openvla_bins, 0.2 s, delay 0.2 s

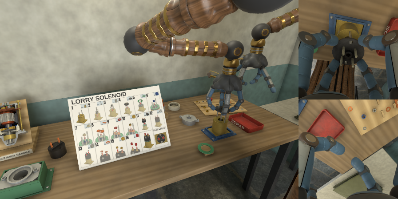R 572 -87 983, 3 90 43, 94 -17 30, 26, tips 0 -23 163, 144 0 159, 0 22 163, -146 0 158. L 369 42 856, 2 90 43, 25 -42 87, 64, tips 0 41 178, 41 0 178, 0 -43 179, -43 0 179. Base. Camera 569, -3 -90 -43

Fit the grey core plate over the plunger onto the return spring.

128 128 128 128 128 128 34 128 128 128 128 128 128 128 128 128 128 128 128 128 132 130 128 128 128 65 128 128 128 128 128 128 128 128 128 128 128 128 128 128 128
